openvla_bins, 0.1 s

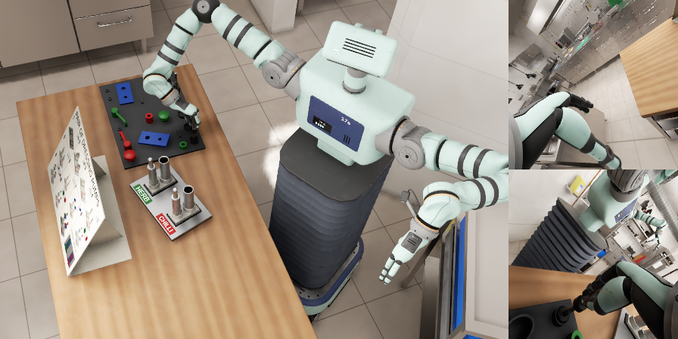R -207 -154 1894, 15 67 73, 87 26 -42, 0, tips 14 30 104, 18 40 105, 4 45 106. L 335 228 1321, -6 59 80, 62 -61 50, 81, tips 13 10 103, 18 -89 104, 3 -90 105. Base. Camera 1544, 6 -59 -81

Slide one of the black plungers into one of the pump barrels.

128 127 127 128 128 128 0 128 128 128 128 128 128 128 127 127 128 128 128 128 128 128 255 128 128 128 128 128 128 128 128 128 128 128 128
